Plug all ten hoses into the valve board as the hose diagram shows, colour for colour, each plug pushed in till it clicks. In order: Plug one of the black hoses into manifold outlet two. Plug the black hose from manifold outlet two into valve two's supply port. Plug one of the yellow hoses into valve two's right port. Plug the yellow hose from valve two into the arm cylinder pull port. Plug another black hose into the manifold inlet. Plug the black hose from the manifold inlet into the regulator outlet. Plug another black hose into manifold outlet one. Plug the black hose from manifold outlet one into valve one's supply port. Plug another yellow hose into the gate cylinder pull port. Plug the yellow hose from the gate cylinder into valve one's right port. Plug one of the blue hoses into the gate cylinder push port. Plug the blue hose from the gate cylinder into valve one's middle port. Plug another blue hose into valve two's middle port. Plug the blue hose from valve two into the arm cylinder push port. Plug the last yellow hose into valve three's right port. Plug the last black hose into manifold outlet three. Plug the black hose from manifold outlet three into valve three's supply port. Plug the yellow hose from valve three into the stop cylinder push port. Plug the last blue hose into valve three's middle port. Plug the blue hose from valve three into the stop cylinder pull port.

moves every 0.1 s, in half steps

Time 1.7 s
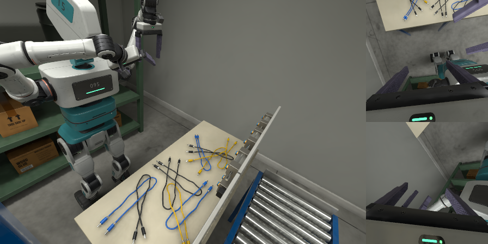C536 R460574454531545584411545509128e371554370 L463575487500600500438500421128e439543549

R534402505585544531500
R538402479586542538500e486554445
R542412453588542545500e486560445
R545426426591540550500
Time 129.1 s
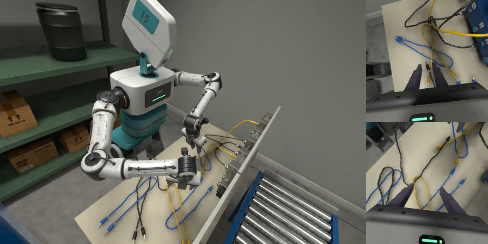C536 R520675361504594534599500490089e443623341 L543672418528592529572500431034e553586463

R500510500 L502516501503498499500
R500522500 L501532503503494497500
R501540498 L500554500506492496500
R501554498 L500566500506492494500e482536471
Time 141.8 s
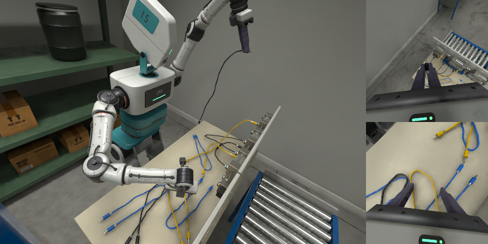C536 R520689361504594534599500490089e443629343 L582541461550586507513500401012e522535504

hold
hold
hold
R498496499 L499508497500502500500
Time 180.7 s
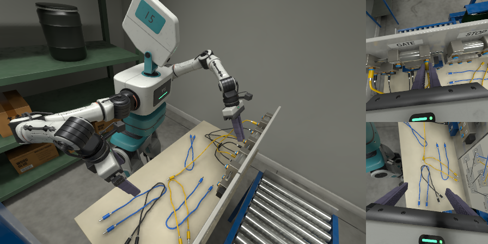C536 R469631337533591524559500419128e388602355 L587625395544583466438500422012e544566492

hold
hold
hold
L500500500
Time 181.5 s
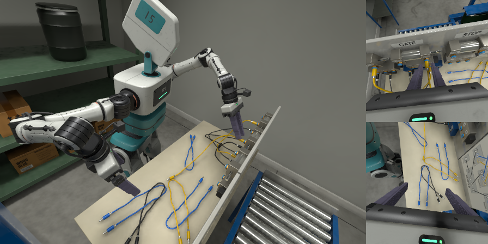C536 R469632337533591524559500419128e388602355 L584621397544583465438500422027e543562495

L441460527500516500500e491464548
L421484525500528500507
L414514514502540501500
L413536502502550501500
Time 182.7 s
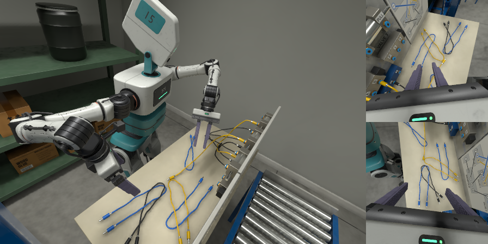C536 R469631337533591524559500419128e388602355 L537643391488583446402500522034e557581502

L433570474500560500500
L435572475500562500500e494576439
L434572477500562500500
L436572477500558500500
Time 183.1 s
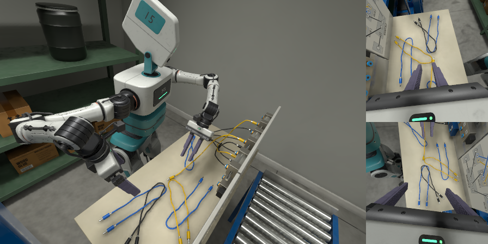C536 R469631337533591524559500419128e388602355 L522658386465583458423500564034e556599489

L442568479498552499500
L451558482498546499500
L468538490499532497500
L483520495501516498500
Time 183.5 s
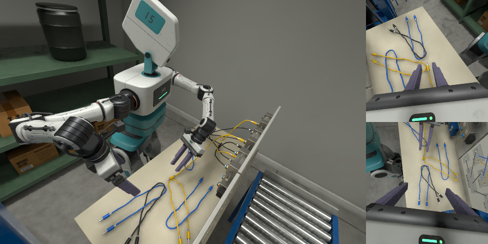C536 R469632337533591524559500419128e388602355 L511671382452583472449500586034e548611476

L494510498500506500500
hold
hold
hold
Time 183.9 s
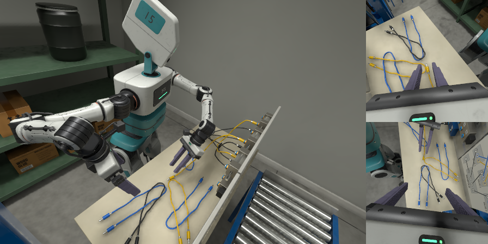C536 R469631337533591524559500419128e388602355 L510672382452583473451500587034e547612475

L500516500500494500490e504496506
L500534500498490499500e508510509
L500554500498486499500e508526513
L498566499499482502500e506532513
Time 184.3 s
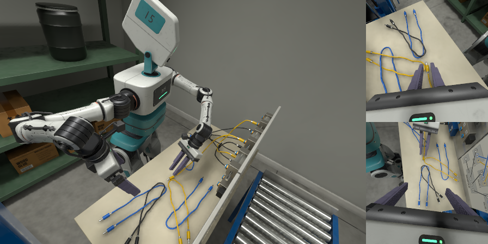C536 R469631338533591524559500419128e388602356 L510681382454583469444500583024e549614477

L500554500499488502500e505524512
L499530502
L496512507
L491504514
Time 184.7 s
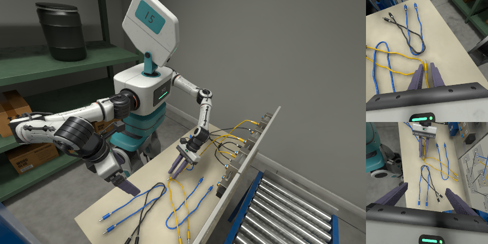C536 R469631337533591524559500419128e388602355 L509687383455583467441500581024e549618479

L489500515
L489500515
L493502508
hold
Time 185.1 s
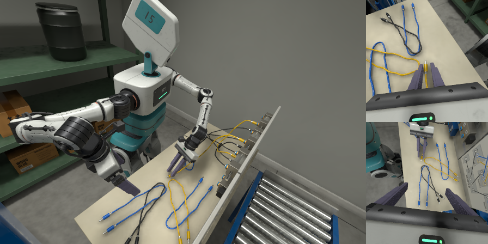C536 R469631337533591524559500419128e388602355 L508687385455583467441500581024e551618481

L500508500
L500512500
L501510498
L501506498
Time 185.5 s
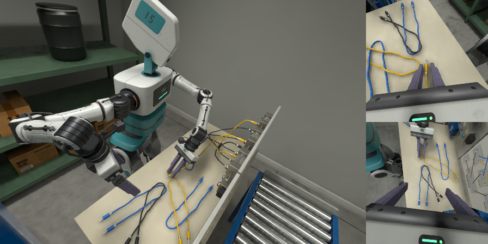C536 R469631337533591524559500419128e388602355 L508689385455583467441500581024e550619480

hold
hold
hold
hold
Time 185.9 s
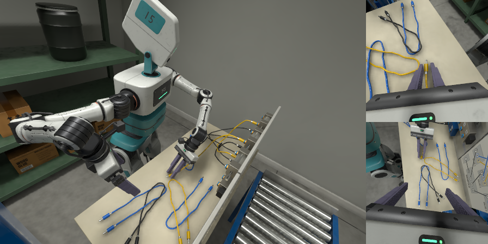C536 R469631337533591524559500419128e388602355 L508690385455583467441500581024e550619480

L500500500500500500475
hold
hold
hold
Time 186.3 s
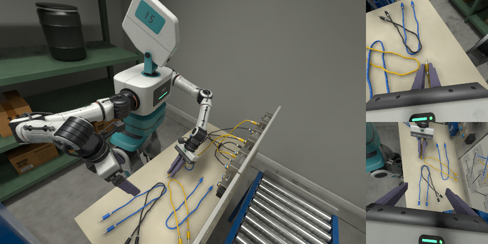C536 R469631337533591524559500419128e388602355 L508689385455583467441500581012e550619480

hold
hold
L502494501
L500486500
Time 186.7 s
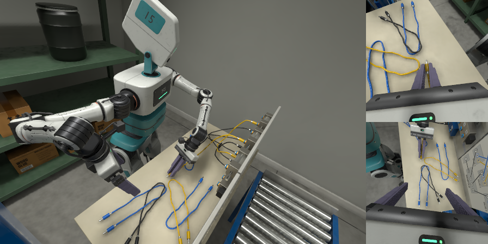C536 R469631337533591524559500419128e388602355 L508689385455583467441500581012e551619480

L500468500
L500448500
L500446500
L500460500e503474503
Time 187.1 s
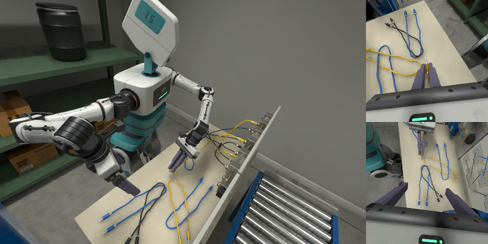C536 R469631337533591524559500419128e388602355 L508679385455583467441500581012e552614481

L498480499e501482498
hold
hold
L500498500
hold
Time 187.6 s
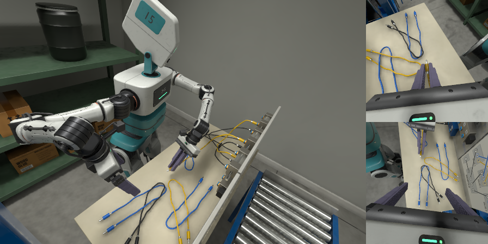C536 R469631337533591524559500419128e388603355 L508677385455583467441500581012e552612481

L505496504500496500500
L510492507500492500500
L526478519500484500500
L548460534500472500500
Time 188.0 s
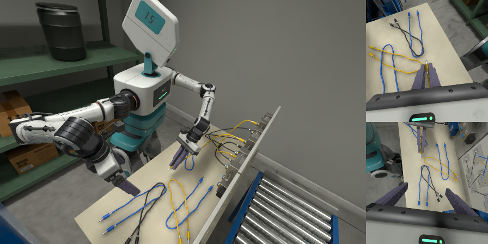C536 R469632337533591524559500419128e388603355 L511675387457583464436500577012e554609485

L564442548499462502500
L576434558499454502500e534434597
L579430561501452503500e523424600
L581430562501450503500e511430596
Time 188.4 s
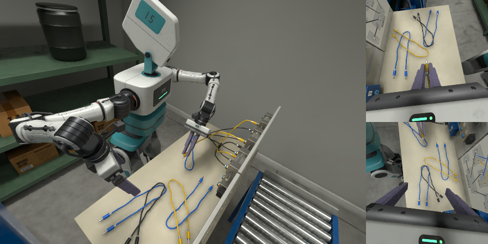C536 R469631338533591524559500419128e388602355 L527660399471582451414500551012e561595506

L581430562502450501500
L583430562500450500500
L585436563500448500500
L588446566502446501500e479448579
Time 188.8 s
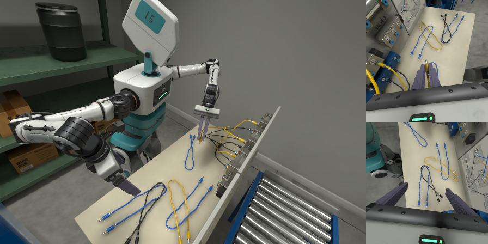C536 R469631337533591524559500419128e388602356 L545645413492581443401500514012e560583526

L593458572502444501500e474454574
L596466575500442500500e474466569
L598474575500440500500e474472561
L600478576500438500500
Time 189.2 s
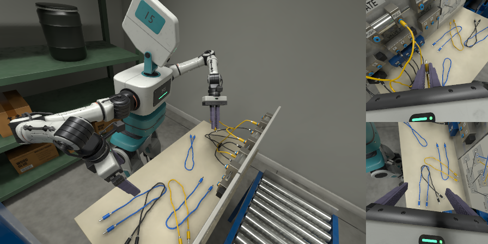C536 R469631338533591524559500419128e388602355 L566637430517581444405499470012e554575542

L600480576501438498500
L597480577501440498500
L593492565500446500500e487486515
L584514546500456500500
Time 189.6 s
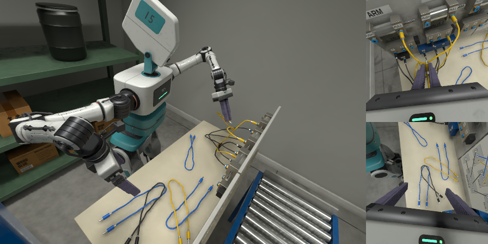C536 R469631338533591524559500419128e388602355 L587634446539581457427499432012e550572549

L575540514503470499500
L569566482503484499500
L565570460
L564558451
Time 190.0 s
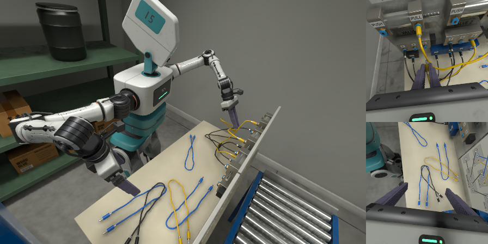C536 R469631337533591524559500419128e388602356 L603646444545582464438500421012e556576540

L552538456e519522447
L533522471e509510465
L518510485
hold
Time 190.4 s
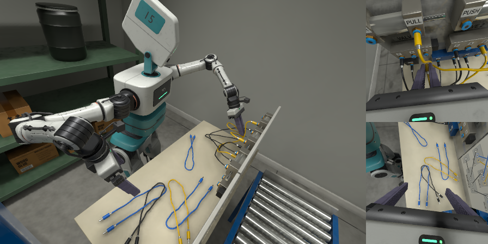C536 R469631337533591524559500419128e388602355 L611651438546581464438500422012e558580532

hold
hold
hold
hold
L506504494
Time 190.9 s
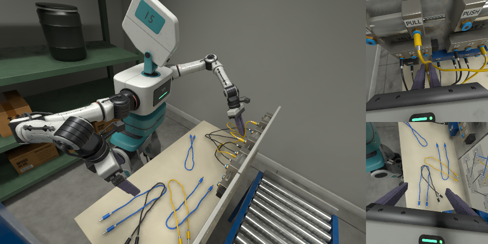C536 R469631338533591524559500419128e388602355 L611651437546581464438500422012e558580532

L510504488
L509504490
L509504492
L509504492
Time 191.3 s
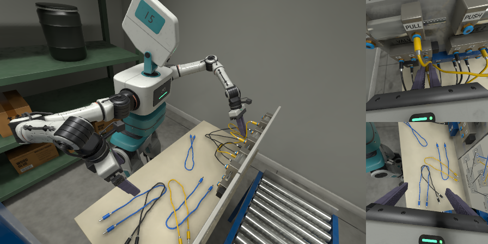C536 R469631338533591524559500419128e388602355 L613651435546581464438500422012e559581530

L512504489
L514502488
L514502488
hold
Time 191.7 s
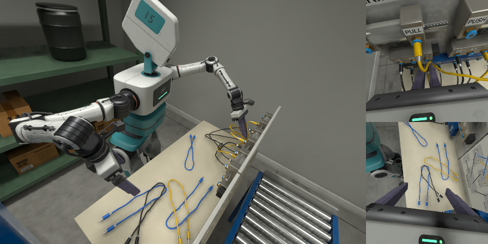C536 R469631338533591524559500419128e388602355 L615652434545582464438500422012e560582527

L506500494
hold
hold
L512502489
L518502485
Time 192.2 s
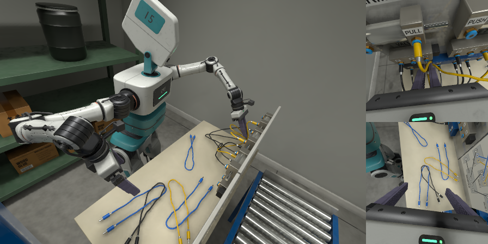C536 R469631338533591524559500419128e388602355 L616652434545582464438500422012e560582527

L519504485496500494500
L517504487494500492500
L517504487494500494500
hold
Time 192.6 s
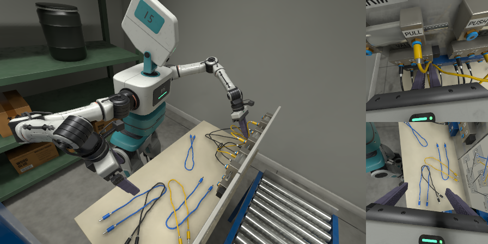C536 R469631338533591524559499419128e388602355 L617652433547580463438500422012e560583527

L516502488503500503500
L516500488508500509500
L511500491
L506502496499500497500
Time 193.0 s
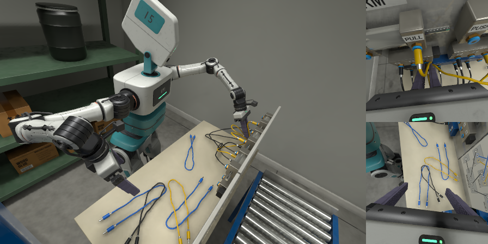C536 R469631338533591524559500419128e388602355 L617652432543584466438500422012e560583524

L503502497e497492503
L503502497497500497500
hold
L503500497500500500500
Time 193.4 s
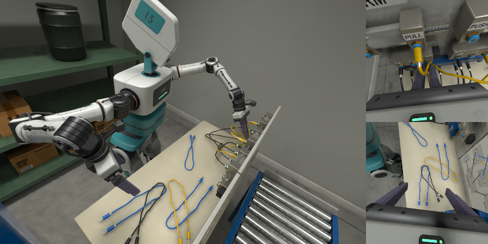C536 R469631338533591524559500419128e388602355 L617652432545582464438500422012e560582525

hold
hold
L508500494505500504500
L511498491510500509500
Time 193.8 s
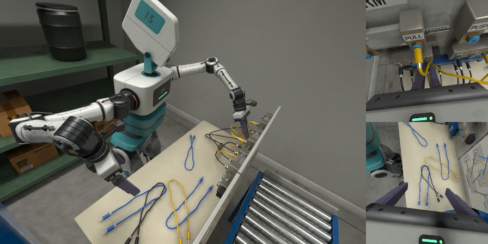C536 R469631338533591524559500419128e388602355 L617652432543584466438500422012e560582524

L512498489
L514498490
L514500490490498491500
L516502490485498482500
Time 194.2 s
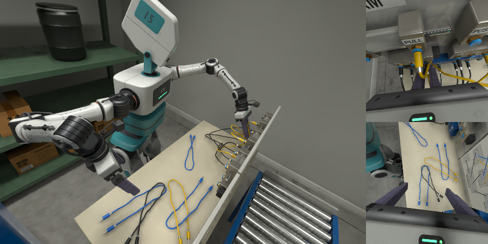C536 R469631338533591524559499419128e388602355 L617652432541585468438500421012e560583522

L514504490483500480500
L511504491485500481500
hold
L511504491498502499500e500496494
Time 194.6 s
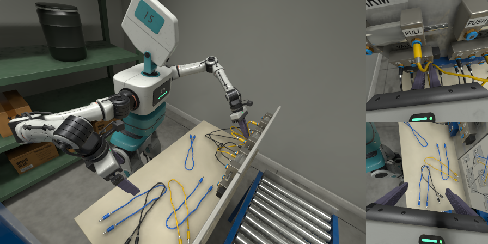C536 R469631338533591524559499419128e388602355 L617652432550577461438500421012e560582527

L513500492507500511500
L511498491512500514500
L508500494
L503502497499500497500
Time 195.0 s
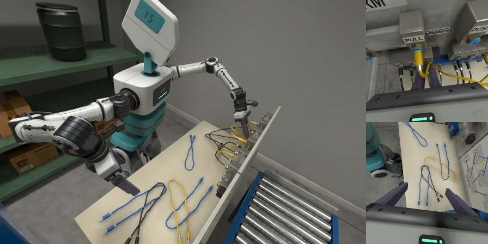C536 R469631338533591524559500419128e388602356 L617652432543584466438500422012e560582523

hold
L503502497499500497500
hold
hold
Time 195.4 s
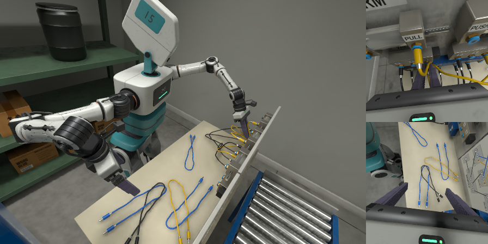C536 R469631338533591524559500419128e388602356 L617652432545582465438500422012e560581524

L500500500
L497502503500500500515
L495500503
hold
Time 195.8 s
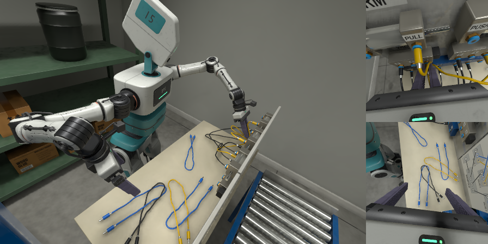C536 R469631337533591524559500419128e388602356 L617652432545582465438500422025e560581525

hold
R502502501502500501460 L500502500
R506504506502498501460 L497496501500500500500
R511504518500496500460 L492482506
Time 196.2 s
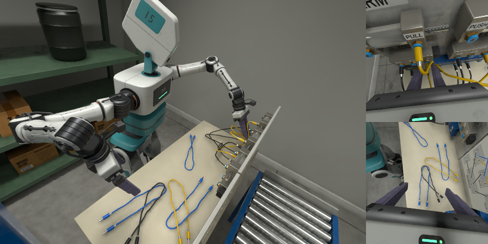C536 R470632338533591525559500419117e388602355 L616651433545582465438500421027e559581526

R521508540501492498460 L478456516
R535514562503488497460 L466430529e480458538
R542518579503484497460 L454410538e472450550
R548520587503482497460 L448404544500504500500e469458557
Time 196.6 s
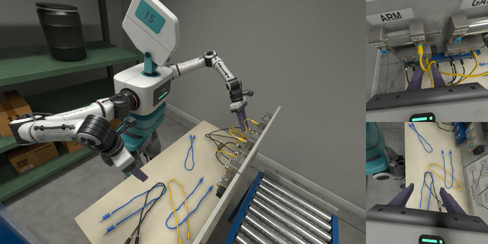C536 R477635351532590528566500425082e389602354 L609638438545582465438500422028e555573533

R550520592504480495460 L454414552501514503500e472476569
R550522592506480496474 L463432562503524503540e478496577
R550524592506482496500 L474458569503540503540e484520583
R551524590506482496500 L481480574504554506540e489540580
